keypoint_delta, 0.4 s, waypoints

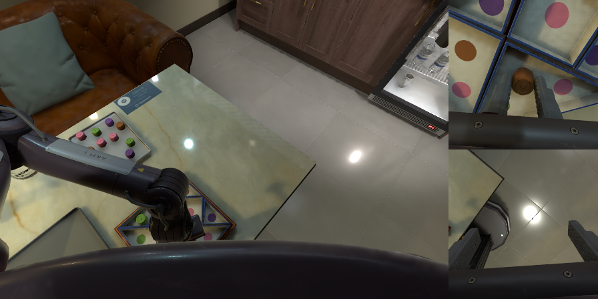R 427 211 344, 0 100 1, 100 0 3, 110. L -107 656 97, 0 100 0, 93 0 38, 28. Base. Camera 696, 0 86 52, 100 0 0

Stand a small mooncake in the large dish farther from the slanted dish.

R500500500501501500501500500 L500503500505501501496501498 B500500500
